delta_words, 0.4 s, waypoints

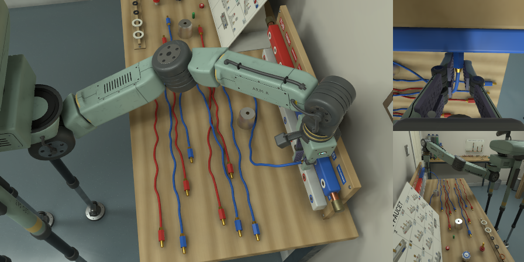R 258 775 385, 7 100 2, 17 0 -99, 13. Base. Camera 935, 0 86 52, 100 0 0

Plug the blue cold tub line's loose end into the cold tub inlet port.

R left 1 tipaway 0 open 12 B500500500
